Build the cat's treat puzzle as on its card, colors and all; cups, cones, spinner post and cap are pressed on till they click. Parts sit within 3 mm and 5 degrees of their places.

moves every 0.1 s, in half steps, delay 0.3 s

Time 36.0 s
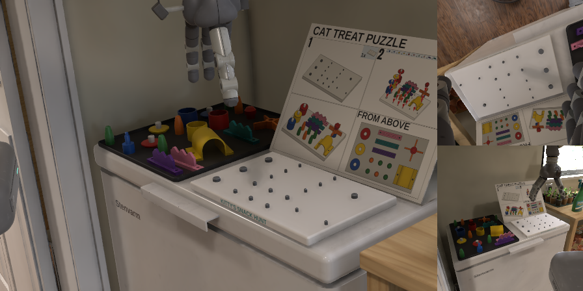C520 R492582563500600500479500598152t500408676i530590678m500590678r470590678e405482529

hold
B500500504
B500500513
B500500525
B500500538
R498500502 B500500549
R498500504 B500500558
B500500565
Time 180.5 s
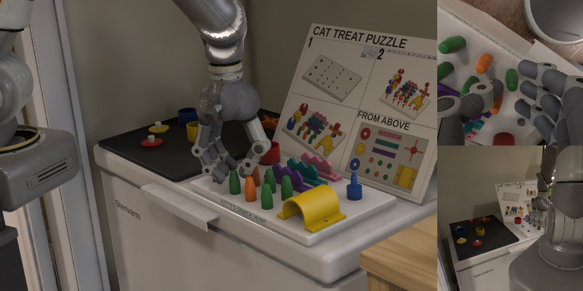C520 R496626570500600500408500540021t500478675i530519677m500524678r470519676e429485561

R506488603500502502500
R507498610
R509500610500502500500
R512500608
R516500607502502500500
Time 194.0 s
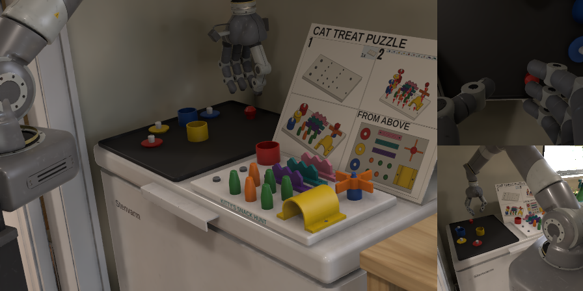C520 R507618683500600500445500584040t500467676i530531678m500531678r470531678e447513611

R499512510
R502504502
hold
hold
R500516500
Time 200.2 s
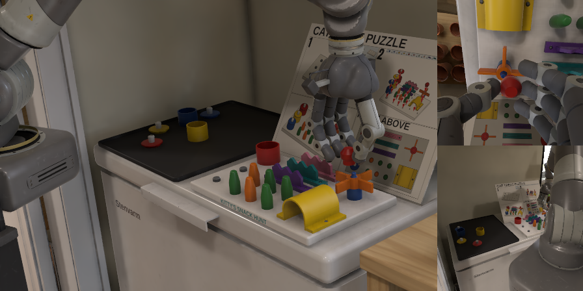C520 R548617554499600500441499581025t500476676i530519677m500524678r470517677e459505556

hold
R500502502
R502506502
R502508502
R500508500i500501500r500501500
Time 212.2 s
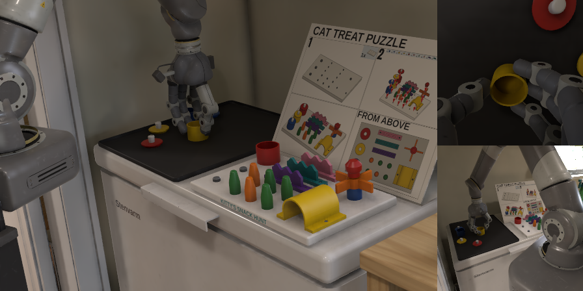C520 R474633663500600500441500581044t500464675i530512678m500531678r470512678e435497601

R538486402500494502500
R540498398500494502500
R540500398498494500500
R538500398498494500500
R538500396498494500500
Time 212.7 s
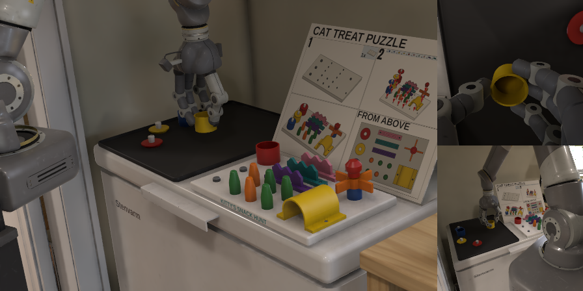C520 R481623645500600501438499578043t500465675i530511677m500532678r470512678e431490588

R540500396500496500500
R540500400500496500500
R535504407498494500500
R532508417i500489496
R523512440498498500500
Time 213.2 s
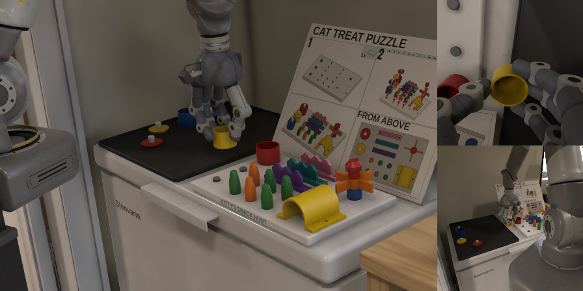C520 R492624616500600501434499575043t500465675i530511677m500532678r470512678e431487576

R514514465500498500500
R506510487
hold
hold
R498504502
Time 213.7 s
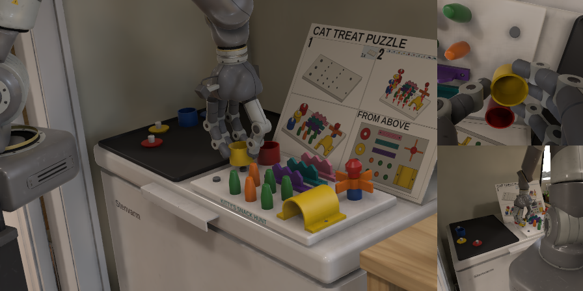C520 R499626597500600501431499572043t500465675i530511678m500532678r470512678e434488569

R498510500
R500512500
R500510500
R500508500
R500508500
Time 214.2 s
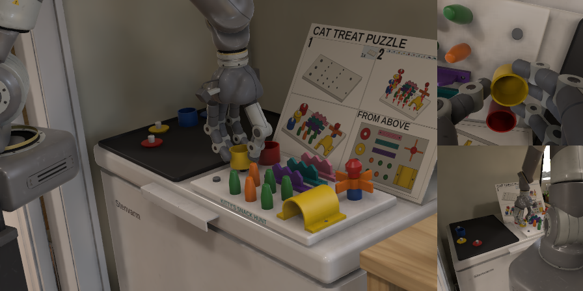C520 R499628597500600501431499572043t500465675i530511678m500532678r470512678e435488570

R500512500
R500516500
R500518500
R500524500
R500526500i500488495m500485496r500488495
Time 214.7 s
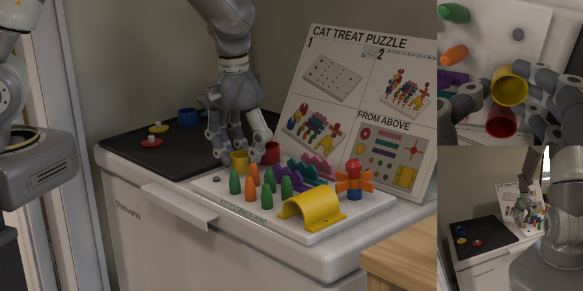C520 R499630597500600501431499572043t500465675i530511678m500531678r470511677e437489570

hold
hold
R500514500t500522493i500490496m500486497r500489496
R500504500t500520495i500491497m500488498r500490497
R500500500t500518495i500492497m500489498r500491497
R500496500t500517496r500491497
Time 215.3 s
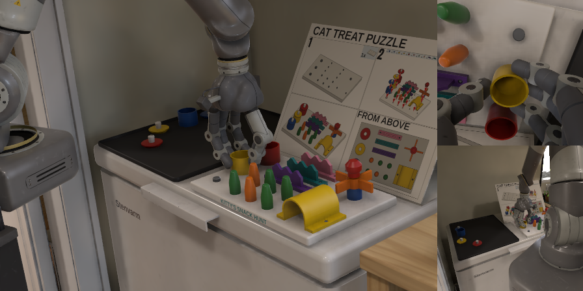C520 R499631597500600501431500572043t500465675i530510677m500531677r470511677e438489570

Rt500516496i500492497m500489498r500492497
Rt500515496m500490498
Ri500493497
hold
Rt500511498i500495498m500493499r500494498
R500500500t500504499i500498499m500498499r500498499
Rt500499500i500501500m500501500r500501500
R500502500t500498500i500502500m500502500r500502500
Rt500497500i500503500m500503500r500503500
Rt500496500i500505500m500504500r500505500
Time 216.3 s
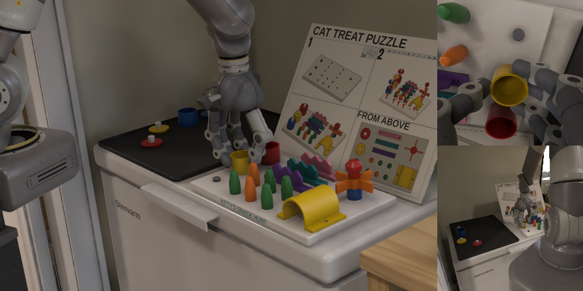C520 R499630597500600501431499572045t500464675i530511678m500532678r470512678e437489570

Rt500489500i500522500m500510500r500522500
Rt500492500i500525500m500507500r500524500
Rt500496500i500526499m500502500r500524499
R500496500t500502500i500512500m500498500r500511500
R500482502t500505500r500503500
R497464508t500501501i500501501m500499500r500500501
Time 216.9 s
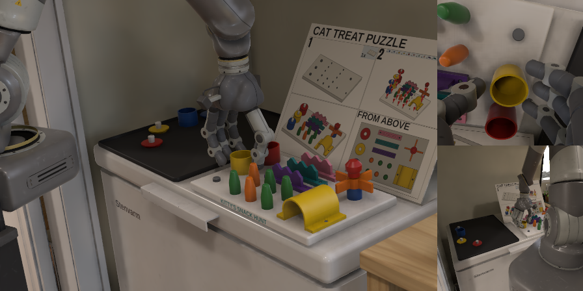C520 R499631597500600501431499572063t500455675i530528678m500541678r470529678e437489570

R489450527t500501501m500501500r500501501
R482446552r500501500
R475460578
R469478593
R466494599
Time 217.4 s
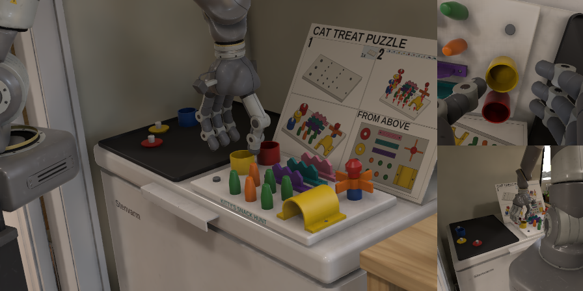C520 R497622601500600501431499572060t500456676i530541678m500540678r470541678e432487570

R466500601
R466500601
R466500601500500500500
R464500601
R466500601
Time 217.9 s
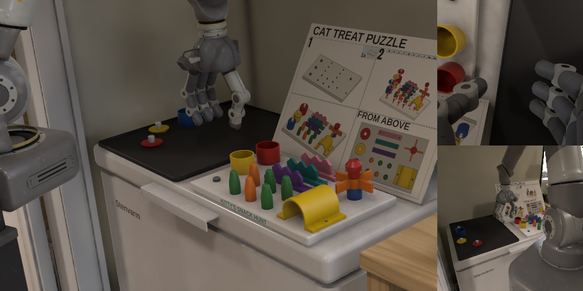C520 R489618627500600500431500572060t500457676i530541678m500541678r470541678e429486577

R466500601
R466500601
R466500603
R464500601
R464500601
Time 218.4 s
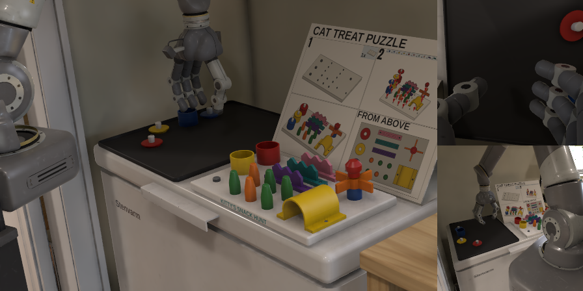C520 R479618655500600500431500572060t500457676i530541678m500541678r470541678e431491589

R466502599
R469508591
R473512577
R482516552
R491520527
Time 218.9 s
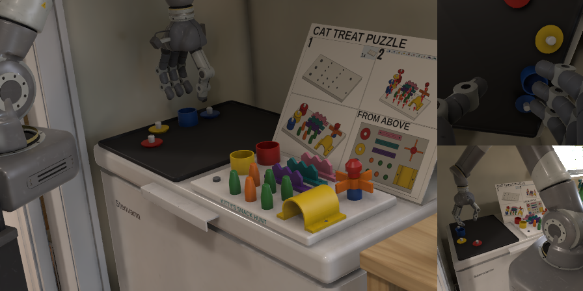C520 R470618682500600499431500572060t500457676i530541678m500541678r470541678e433498604

R499514510
hold
hold
hold
hold
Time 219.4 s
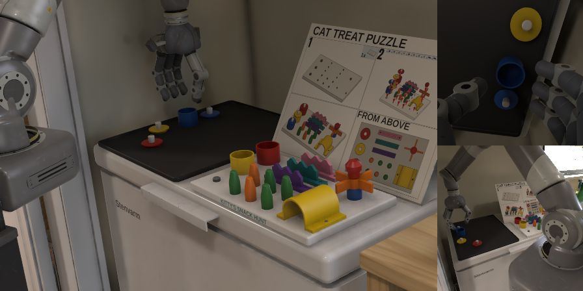C520 R467622693500600500431500572060t500457676i530541678m500541678r470541678e434505613

hold
R500514502
R498528502
R498542502
R500548500
R500540500
